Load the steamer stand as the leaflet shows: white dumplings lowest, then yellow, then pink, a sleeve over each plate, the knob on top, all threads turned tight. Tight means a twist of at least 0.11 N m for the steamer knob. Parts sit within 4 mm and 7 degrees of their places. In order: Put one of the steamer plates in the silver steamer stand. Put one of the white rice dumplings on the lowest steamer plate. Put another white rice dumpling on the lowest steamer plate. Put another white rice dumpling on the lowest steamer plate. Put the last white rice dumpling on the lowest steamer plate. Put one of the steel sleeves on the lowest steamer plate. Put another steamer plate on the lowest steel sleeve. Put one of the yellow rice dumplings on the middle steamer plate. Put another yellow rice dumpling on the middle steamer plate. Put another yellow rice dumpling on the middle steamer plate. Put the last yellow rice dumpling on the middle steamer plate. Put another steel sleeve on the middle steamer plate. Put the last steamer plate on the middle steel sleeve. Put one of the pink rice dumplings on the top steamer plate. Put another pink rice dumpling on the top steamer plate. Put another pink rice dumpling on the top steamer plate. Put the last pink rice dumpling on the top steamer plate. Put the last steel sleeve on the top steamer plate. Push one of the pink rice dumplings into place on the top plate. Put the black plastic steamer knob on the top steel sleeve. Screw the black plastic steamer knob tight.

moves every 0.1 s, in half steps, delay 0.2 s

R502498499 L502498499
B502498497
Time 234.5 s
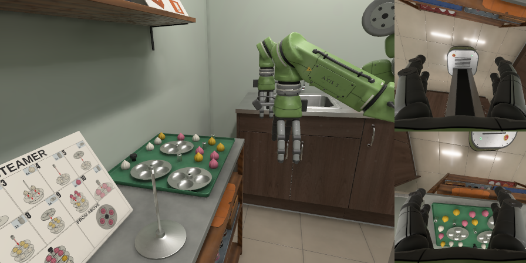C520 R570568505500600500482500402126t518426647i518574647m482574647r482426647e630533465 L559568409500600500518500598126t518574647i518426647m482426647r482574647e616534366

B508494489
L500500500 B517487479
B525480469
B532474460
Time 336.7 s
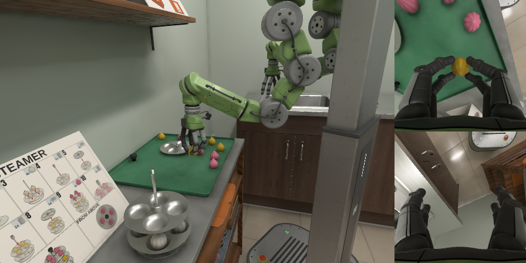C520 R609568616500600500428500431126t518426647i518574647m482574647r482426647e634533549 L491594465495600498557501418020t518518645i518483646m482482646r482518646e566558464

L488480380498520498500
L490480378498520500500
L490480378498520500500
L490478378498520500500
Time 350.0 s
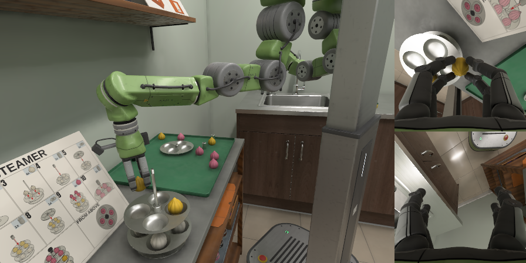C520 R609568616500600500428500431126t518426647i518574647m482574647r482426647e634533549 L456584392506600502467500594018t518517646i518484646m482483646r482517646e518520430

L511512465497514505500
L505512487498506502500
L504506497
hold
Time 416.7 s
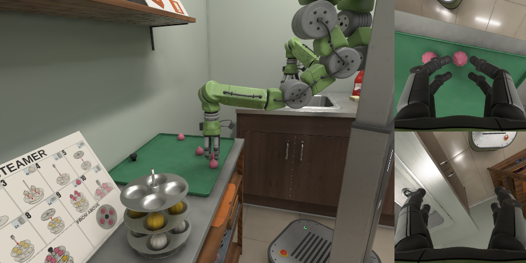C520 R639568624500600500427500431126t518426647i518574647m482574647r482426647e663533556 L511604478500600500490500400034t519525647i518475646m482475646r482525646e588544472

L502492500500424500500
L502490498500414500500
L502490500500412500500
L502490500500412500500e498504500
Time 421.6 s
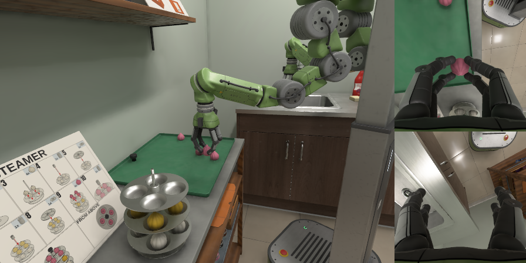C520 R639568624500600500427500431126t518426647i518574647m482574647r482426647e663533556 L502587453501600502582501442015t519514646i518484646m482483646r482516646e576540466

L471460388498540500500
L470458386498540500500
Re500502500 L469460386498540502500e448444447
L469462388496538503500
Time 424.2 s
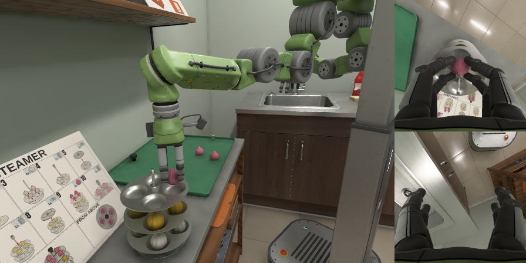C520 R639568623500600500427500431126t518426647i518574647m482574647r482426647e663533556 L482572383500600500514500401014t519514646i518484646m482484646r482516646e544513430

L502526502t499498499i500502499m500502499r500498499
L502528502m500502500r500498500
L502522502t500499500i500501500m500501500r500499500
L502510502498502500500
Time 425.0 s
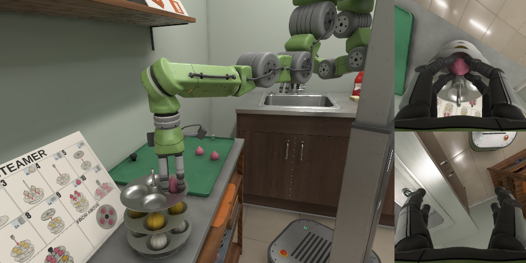C520 R639568623500600500427500431126t518426647i518574647m482574647r482426647e663533556 L482578383500600500513500401016t519514646i518483646m482483646r482516646e544517430

Lt500500499i500501500r500499500
Lt500501500i500499500m500499500r500501500
Lt500502500i500498500m500499500r500502500
Lt500502500i500497500m500498500r500502500
Lt500503500i500497500m500497500r500503500
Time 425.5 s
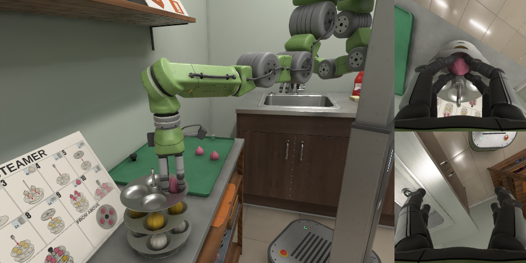C520 R639568623500600500427500431126t518426647i518574647m482574647r482426647e663533556 L482578383500600500513500401017t519515646i518483646m482482646r482517646e544517430

Lt500505500i500497500m500496500r500504500
Lm500498500
Lt500503500m500499500
hold
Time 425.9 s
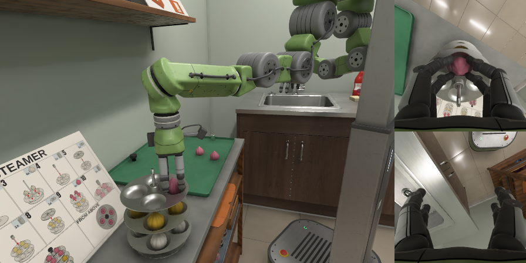C520 R639568623500600500427500431126t518426647i518574647m482574647r482426647e663533556 L482578383500600500513500401024t519519646i518479646m482479646r482520646e544517430

L502494502m500499500
L502472502
Re500498500 L504450501e500486498
L506442507500498502500
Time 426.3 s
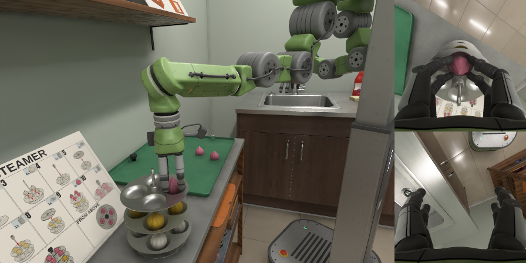C520 R639568623500600500427500431126t518426647i518574647m482574647r482426647e663533556 L482576384500600500513500401027t519521646i518479646m482478647r482522646e544516430

L508450519502494500500
L516470550502486500500
L525492581500478500500
L530512606500472500500
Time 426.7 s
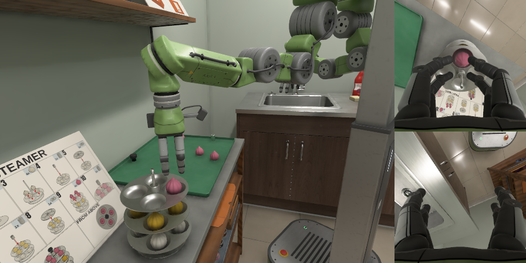C520 R639568623500600500427500431126t518426647i518574647m482574647r482426647e663533556 L484566389500600500518500402027t519521646i518479646m482478647r482522646e546515433

L532524618502470498500
L535534619502468498500
L535538619502468498500
L533540620502468500500
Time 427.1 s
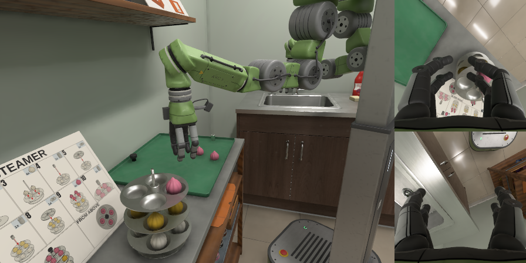C520 R639568624500600500427500431126t518426647i518574647m482574647r482426647e663533556 L491571417499600499543499409027t519521646i518479646m482478647r482522646e557526449

L532540618502468500500
L534540618504466497500
L534540618504466497500
L535542619502468500500
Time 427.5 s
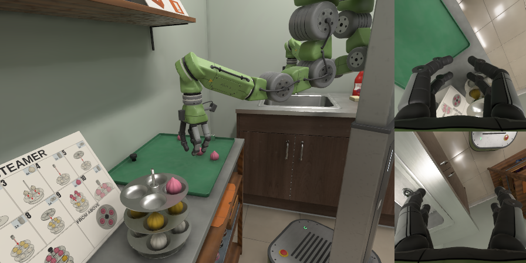C520 R639568623500600500427500431126t518426647i518574647m482574647r482426647e663533556 L497579439500600499561500421027t519521646i518479646m482478647r482522646e568537462

Re500498500 L535542619502468500500e546536537
L534542618502468500500
L534542618502468500500
L536542617502468500500
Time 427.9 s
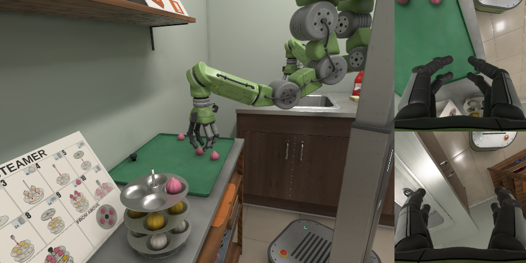C520 R639568624500600500428500431126t518426647i518574647m482574647r482426647e663533556 L504588465500600499578500438027t519521646i518479646m482478647r482522646e578545470

L538544615502468500500
L536546605502472500500
L531544590502476500500
L520538557502484500500
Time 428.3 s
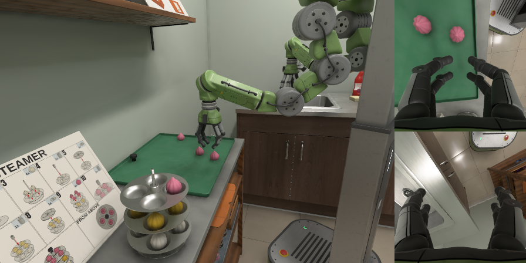C520 R639568624500600500427500431126t518426647i518574647m482574647r482426647e663533556 L511597490500600499590500457027t519521646i518478646m482478647r482522646e584553474

L511530524502492502500
L504516507
Le502494500
hold
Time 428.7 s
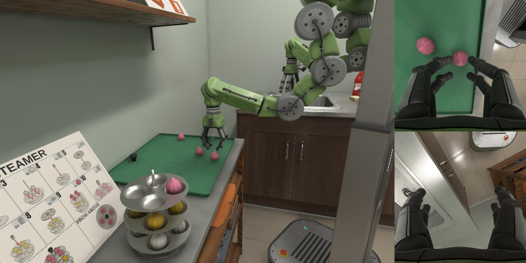C520 R639568624500600500427500431126t518426647i518574647m482574647r482426647e663533556 L514604498500600500594500465027t519521646i518478646m482478647r482522646e586557475

hold
hold
L502498500
hold
hold
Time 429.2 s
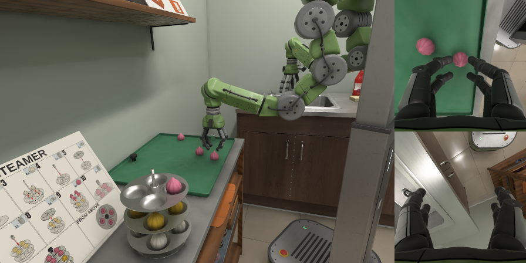C520 R639568624500600500427500431126t518426647i518574647m482574647r482426647e663533556 L514604498500600500594500465027t519521646i518479646m482478647r482522646e586556475

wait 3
L500500498
hold
hold
L502500498
hold
L502502498t500504500i500496500m500497500r500503500
L502520500
L502540500i500497500
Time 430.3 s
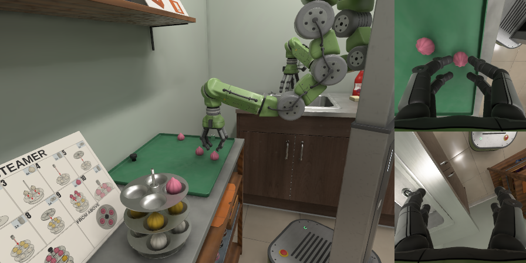C520 R639568624500600500427500431126t518426647i518574647m482574647r482426647e663533556 L514604498500600500594500465028t519522646i518478646m482477647r482522646e586556475

L502542500500500500500
L500534498
L502518498
L502504500
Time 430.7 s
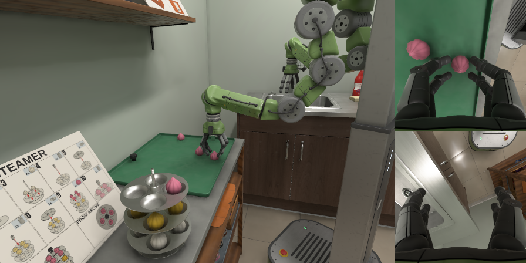C520 R639568624500600500427500431126t518426647i518574647m482574647r482426647e663533556 L514613498500600500594500465035t519525646i518475646m482475647r482525647e587559474

L502500500
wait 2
Lt500498500i500502500m500503500r500497500
Lt500493500i500508500m500508500r500492500
Lt500489500i500512500m500512500r500488500
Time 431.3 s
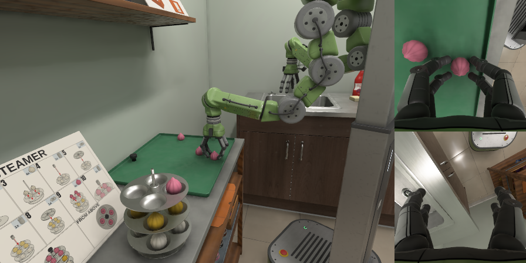C520 R639568624500600500427500431126t518426647i518574647m482574647r482426647e663533556 L514614498500600500594500465034t519525646i518475646m482475647r482524647e587559474

Lt500489500i500512500m500512500r500488500
Lt499500500i500502499m500502499r500498499
Lt500499498i500505497m500505497r500494497
L502496498
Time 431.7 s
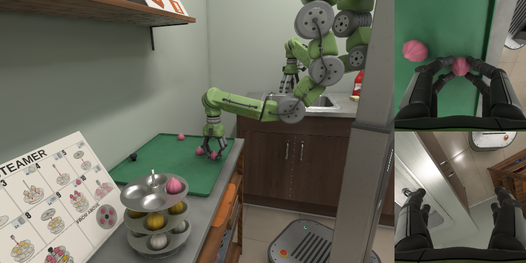C520 R639568624500600500427500431126t518426647i518574647m482574647r482426647e663533556 L514613498500600500594500465019t519517647i518483648m482483648r482517648e587559474

L500474500i500504498r500495498
L500452498i500502499m500503499r500496498
L501440494t500499500i500501500m500502499r500497499
L497436486500498500500
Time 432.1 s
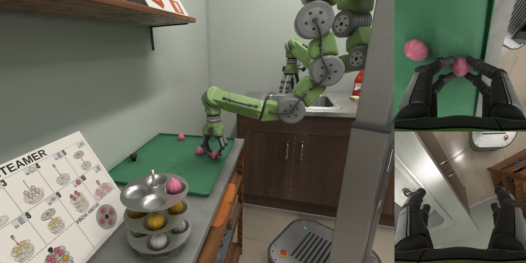C520 R639568624500600500427500431126t518426647i518574647m482574647r482426647e663533556 L514610498500600500594500465019t519518646i518484646m482483646r482517646e586557474

L484440460500496498500i500502499m500503499
L471448430500492498500t500498500i500503499m500504499r500496499
L461454408500490500500m500503499
L456460397500490500500i500501500r500497499
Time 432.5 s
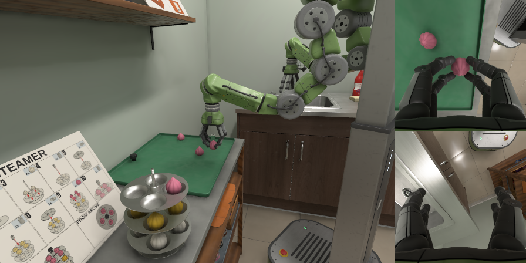C520 R639568624500600500427500431126t518426647i518574647m482574647r482426647e663533556 L511597492500600500594500467020t519518646i518483646m482483646r482517646e583553474

L455462391500488500500i500502499
L455464391498488500500i500503499m500504499r500496498
L455464391498488500500t499498499i500504499r500495498
L455464391498488500500
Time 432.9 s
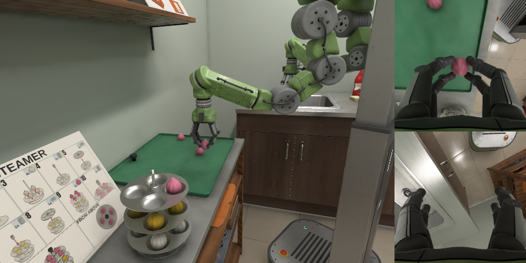C520 R639568624500600500427500431126t518426647i518574647m482574647r482426647e663533556 L501588469500600501597500475019t519518646i518483646m482483646r482517646e574547470

L453464391498488500500r500496499
L455466391498488500500t500498499e440462457
L455466391498488500500e441460453
L456466393498488502500e441462449
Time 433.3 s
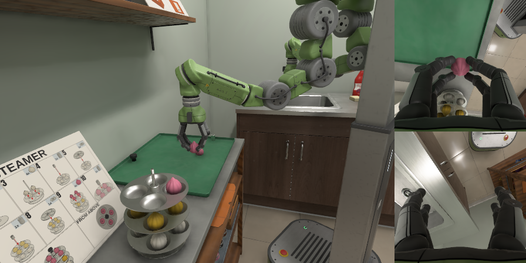C520 R639568624500600500427500431126t518426647i518574647m482574647r482426647e663533556 L491581445501600501599500484019t518518646i518483646m482483646r482517646e561539461

L455466391498488502500e442458445
L455466391498488502500
L454468393498488502500
L454474393498490502500
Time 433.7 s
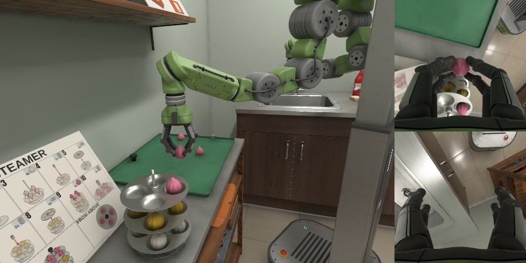C520 R639568623500600500427500431126t518426647i518574647m482574647r482426647e663533556 L480573418501600501600499494018t518517646i518484646m482483646r482516646e547529448

L460484404498490502500
L467494421496490503500
L480506453
L492512479498498502500
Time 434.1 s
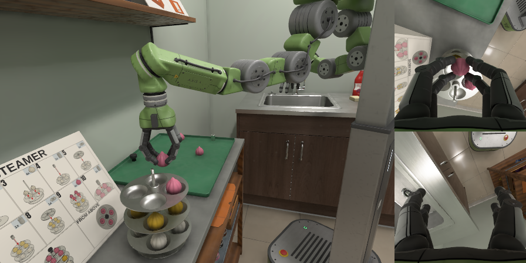C520 R639568623500600500427500431126t518426647i518574647m482574647r482426647e663533556 L471570397501600501600499502018t518517645i518484646m482484646r482516646e536518435

L497510496
hold
hold
hold
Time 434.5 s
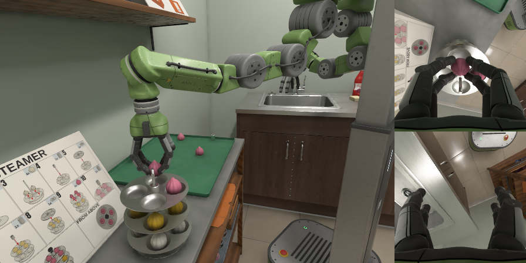C520 R639568624500600500427500431126t518426647i518574647m482574647r482426647e663533556 L469571394500600500600500503018t518517645i518484646m482484646r482516646e535517433

hold
hold
hold
hold
hold
